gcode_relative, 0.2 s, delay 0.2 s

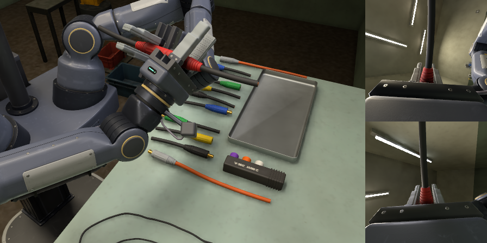R 517 103 383, 22 78 58, 0 60 -80, 31. L 421 15 386, -19 -75 63, -1 -64 -77, 21. Camera 776 -342 640, -42 62 -66, 82 57 1

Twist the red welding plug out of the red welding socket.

T1 G91 G1 X-3.0 Y-10.4 Z-8.4 A-0.4 B0.1 C0.2 S35.9
T2 G91 G1 X0.0 Y0.0 Z0.0 A0.0 B0.0 C0.0 S0.0
